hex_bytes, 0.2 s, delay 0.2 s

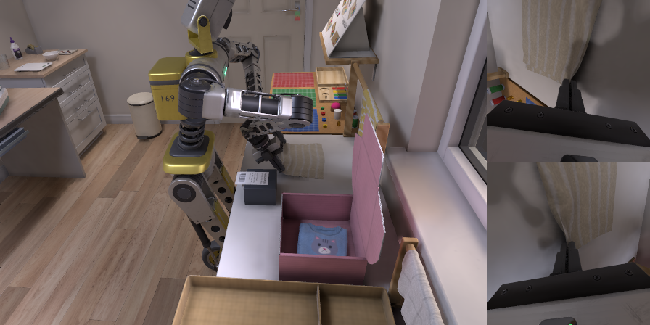R 97 781 1133, 52 85 -6, 84 -53 -10, 2. L 123 780 1341, 53 85 -6, -84 53 10, 2. Base. Camera 810, -3 55 83, 100 6 0

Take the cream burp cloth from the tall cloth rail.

7FD7DA80D800800800FFF7F581C807800800800FFF800800800
